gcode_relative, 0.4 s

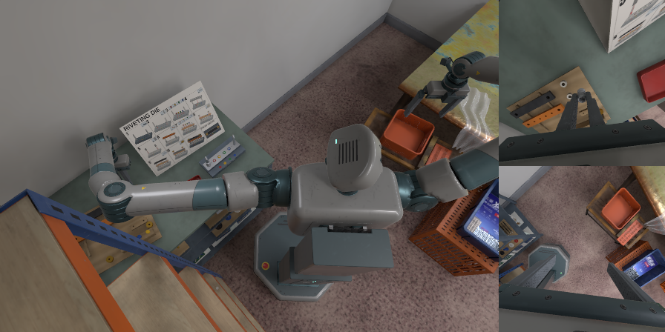R 452 -413 314, 0 0 -100, 0 -100 0, 128. L 181 841 125, -26 -4 -96, 21 -98 -2, 20. Base. Camera -232 246 1253, 42 4 -91, 4 -100 -3

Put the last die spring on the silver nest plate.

T2 G91 G1 X50.4 Y-78.1 Z12.3 A-0.4 B-0.4 C8.9 S0.0
